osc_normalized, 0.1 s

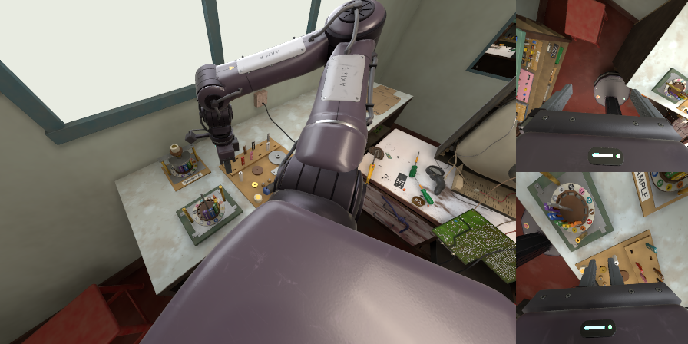R 362 -381 155, 0 2 -100, 70 -71 -1, 22. L 494 179 336, 0 0 -100, 0 -100 0, 110. Base. Head -63 50. Camera 89 -71 613, 28 -57 -77, -89 -45 0

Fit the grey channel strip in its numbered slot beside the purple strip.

[-0.006, -0.173, -0.027, 0.004, -0.004, 0.050, 0.58, 0.000, 0.000, 0.000, 0.000, 0.000, 0.000, -1.00, 0.000, 0.000, 0.000, 0.000, 0.000]
